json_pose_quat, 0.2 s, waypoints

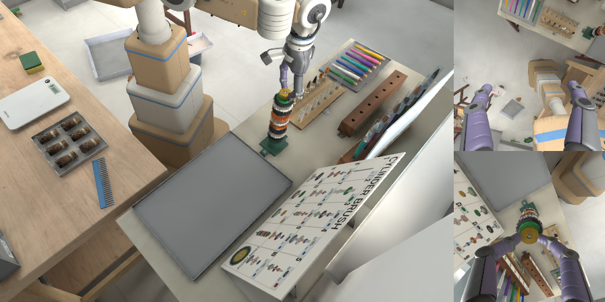R 566 -244 245, 1 0 -100, -58 81 0, 22, tips 0 -20 145, 0 19 146. L 423 214 550, 0 0 -100, 0 -100 0, 126, tips 0 75 146, 0 -74 147. Base. Camera 622 -822 804, -20 51 -83, 93 37 1
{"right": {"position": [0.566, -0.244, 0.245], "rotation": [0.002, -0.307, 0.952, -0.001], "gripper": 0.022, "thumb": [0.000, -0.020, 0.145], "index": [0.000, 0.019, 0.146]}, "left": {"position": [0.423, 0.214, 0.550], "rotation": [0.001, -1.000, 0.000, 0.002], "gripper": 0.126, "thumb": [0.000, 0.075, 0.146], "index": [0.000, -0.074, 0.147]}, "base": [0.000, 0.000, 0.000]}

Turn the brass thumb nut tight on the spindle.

{"right": {"position": [0.565, -0.245, 0.246], "rotation": [0.001, -0.081, 0.997, -0.002], "gripper": 0.007, "thumb": [0.000, -0.002, 0.138], "index": [0.000, -0.008, 0.134]}, "left": {"position": [0.422, 0.214, 0.550], "rotation": [0.001, -1.000, 0.000, 0.001]}}
